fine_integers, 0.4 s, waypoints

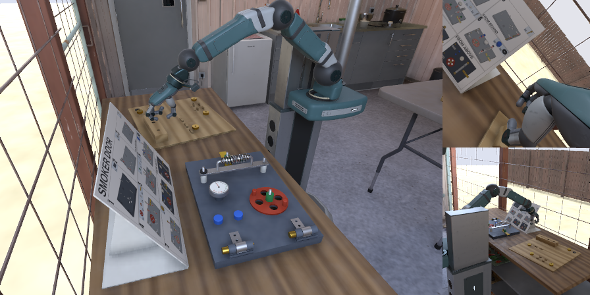R 56 -703 133, -9 -1 -100, 10 -100 0, 17, tips 17 24 107, 17 69 108, 6 44 74. Base. Camera 974 -803 581, -80 29 -53, 33 94 1
5590,-70320,13265,31340,1524,-1384,1689,1727,2447,10689,1709,6919,10823,627,4353,7402,0,0,0

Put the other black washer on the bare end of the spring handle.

579,-77743,7313,31337,996,-1691,1692,1721,2440,10688,1711,6926,10819,629,4354,7414,-5,0,-1
